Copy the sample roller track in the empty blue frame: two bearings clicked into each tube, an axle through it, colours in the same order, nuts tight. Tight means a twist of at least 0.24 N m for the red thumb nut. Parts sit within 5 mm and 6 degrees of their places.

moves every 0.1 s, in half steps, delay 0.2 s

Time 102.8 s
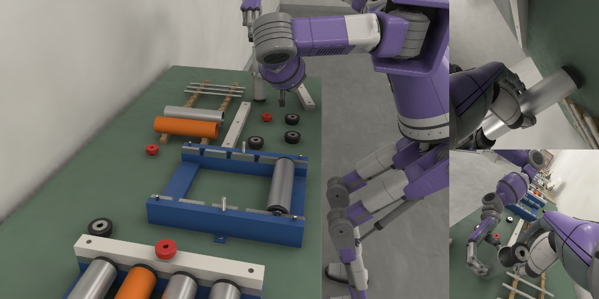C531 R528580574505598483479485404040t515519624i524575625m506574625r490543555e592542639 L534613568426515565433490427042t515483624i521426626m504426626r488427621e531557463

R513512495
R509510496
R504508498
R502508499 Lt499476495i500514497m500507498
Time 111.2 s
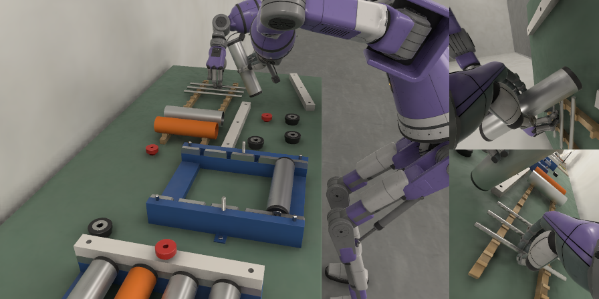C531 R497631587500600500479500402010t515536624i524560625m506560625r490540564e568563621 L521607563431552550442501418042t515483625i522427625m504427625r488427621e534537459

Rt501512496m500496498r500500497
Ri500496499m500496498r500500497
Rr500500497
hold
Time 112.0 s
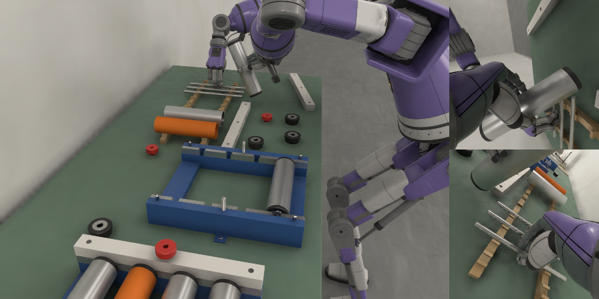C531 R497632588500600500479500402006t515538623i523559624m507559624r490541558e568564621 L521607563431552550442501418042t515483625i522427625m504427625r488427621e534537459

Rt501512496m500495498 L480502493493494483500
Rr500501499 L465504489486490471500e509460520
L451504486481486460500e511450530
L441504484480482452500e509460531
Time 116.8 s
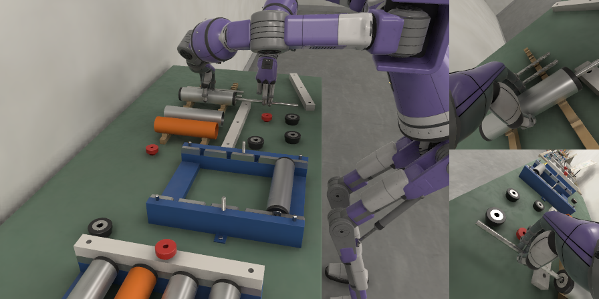C531 R538627540497600501483500401005t515539623i523559625m506558625r490543556e570543622 L488627551501600500479500402042t515484625i521427625m504427625r488426621e530557480

R484496503499500498500
R476498506 Lt502475495m500507498r500502500
R466500508
R460500508
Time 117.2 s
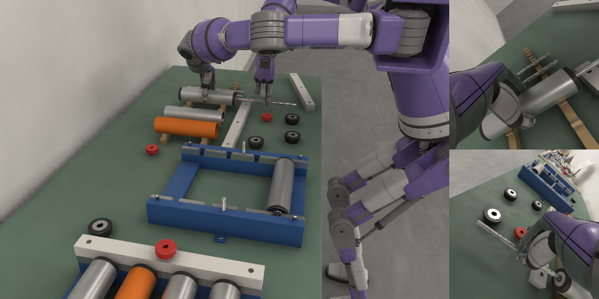C531 R536626541498600500483500401005t515539623i523559625m506558625r490543556e570544622 L488627551501600500479500402042t515484625i521427625m504427625r488426621e530557480

R456498508
R452498509
R455500511
R458500509
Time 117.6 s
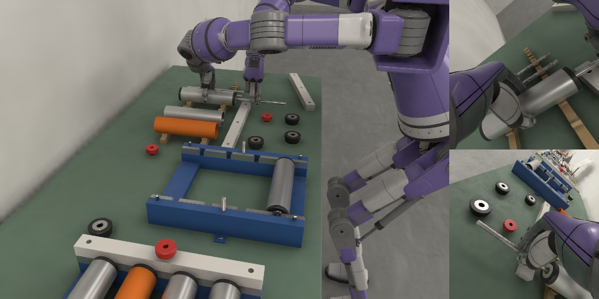C531 R526626543499600500483500401005t515539623i523559625m506558625r490543556e568549621 L488627551501600500479500402042t515484625i521427625m504427625r488426621e530557480

R464500507
R472500505
R482500503t501509498m500495498
R490500502t500503499i500498499m500498499
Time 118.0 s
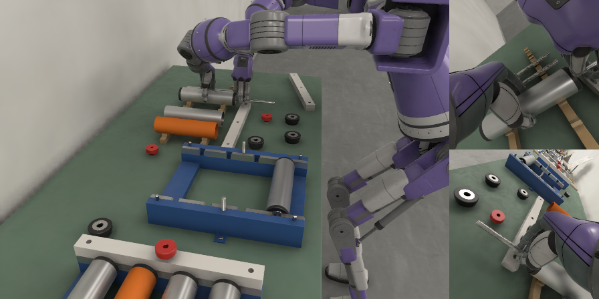C531 R518627545499600500483500401005t515539623i523559625m506558625r490543556e566552619 L488627551501600500479500402042t515484625i521427625m504427625r488426621e530557480

R496498502t500499500i500501500m500501500
Ri500502500m500502500
Rt500499499i500502500m500502500
Rt500498500i500503500m500502500
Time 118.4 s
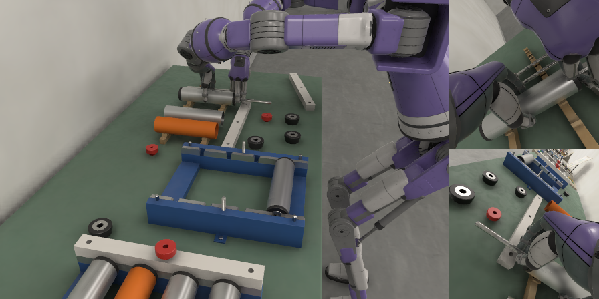C531 R517627545498600500483500401008t515537624i523560625m506559625r490543556e566553619 L488627551501600500479500402042t515484625i521427625m504427625r488426621e530557480

Rt500494500i500504500m500504500r500499502
Rt500494500m500504500r500499505
Rt500495500r500497506
Rt500497501r500498506
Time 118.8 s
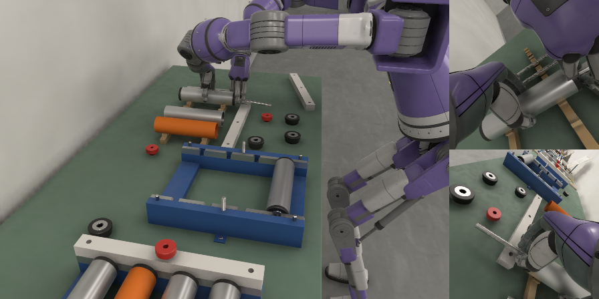C531 R517626545498600500483500401015t515533624i523564625m506563625r490542557e566552619 L488627551501600500479500402042t515484625i521427625m504427625r488426621e530557480

R504502500t500498501i501500501r500499505
R528504495r500500504
R555504487
R575506483499500498500
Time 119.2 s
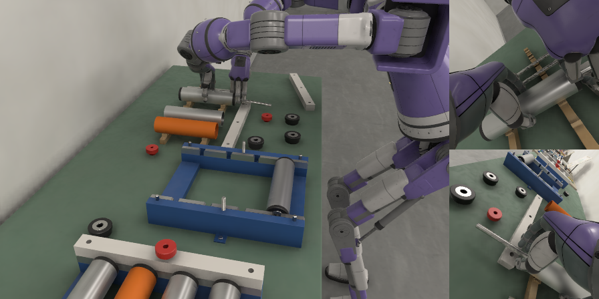C531 R519627545498600500483500401021t515529624i524565626m506565625r490540565e567552620 L488627551501600500479500402042t515484625i521427625m504427625r488426621e530557480

R581508481
R567506485499500498500
R550504490
R528502495e498484496
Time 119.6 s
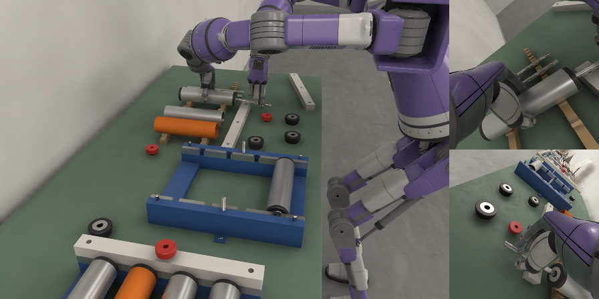C531 R534628541499600500483500402021t515529624i524565626m506565625r490540566e569548622 L488627551501600500479500402042t515484625i521427625m504427625r488426621e530557480

hold
hold
R500502500499500498500
hold
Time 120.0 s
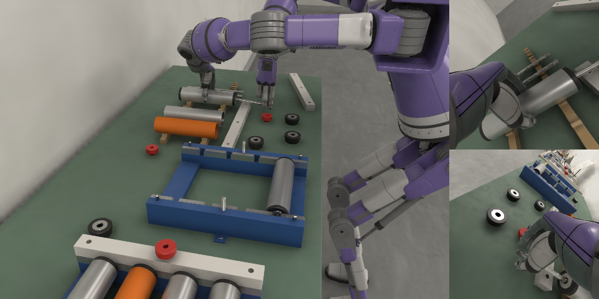C531 R539628540499600500483500401021t515529624i524565626m506565625r490540566e569544622 L488627551501600500479500402042t515483625i521427625m504427625r488426621e530557480

hold
R497500499
R497502499t500503500i500495499m500498500
Rt500505500i500493499m500496500
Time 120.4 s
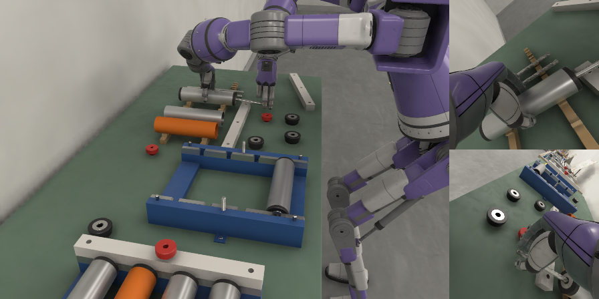C531 R539629540500600500483500402021t515529624i524565626m506565625r490540566e569544622 L488627551501600500479500402042t515484625i521427625m504427625r488426621e530557480

Rt500505500i500494500m500496500
Rt500505500i500496500m500496500
Rt500504500i500495500m500496500
Rt500505500i500494500m500496500
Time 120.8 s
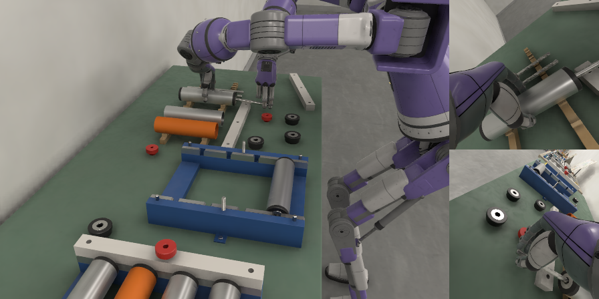C531 R539629540500600500483500402011t515534624i524558626m506560625r490540566e569545622 L488627551501600500479500402042t515484625i521427625m504427625r488426621e530557480

Rt500500499i499500500m500496501
Rt500500499m500496500
Ri499501499m500495500
Rt500506499i500495499m500498499
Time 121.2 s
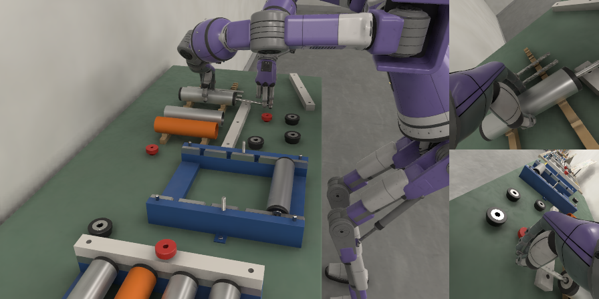C531 R539629540500600500483500402008t515533625i524557626m506556626r490540566e569545622 L488627551501600500479500402042t515483625i521427625m504427625r488426621e530557480

Rt501512497i499493498m500497498r500500498
Rt501518494i499491497m499495496r500500497
Rm499493496
Rt501516495r500500497
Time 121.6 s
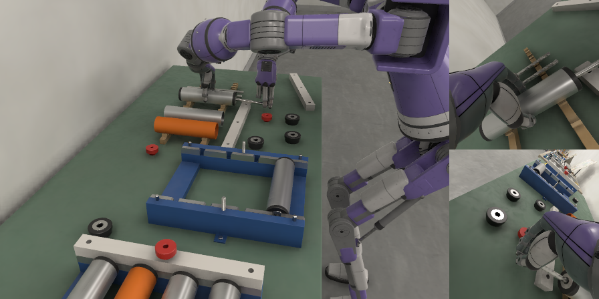C531 R539629540500600500483500402006t515535624i524555626m507555626r490540565e569545622 L488627551501600500479500402042t515484625i521427625m504427625r488426621e530557480

Rr500500497
Ri498491497m500494497
Rr500501497
hold
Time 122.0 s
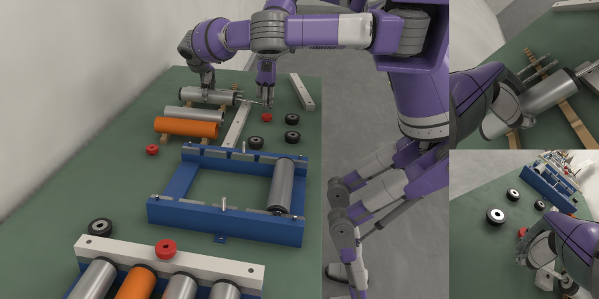C531 R539629540500600500483500402005t515535624i524555625m506555625r490540561e569545622 L488627551501600500479500402042t515484625i521427625m504427625r488426621e530557480

R491494499
R479488502r500501498
R467490505
R459494506
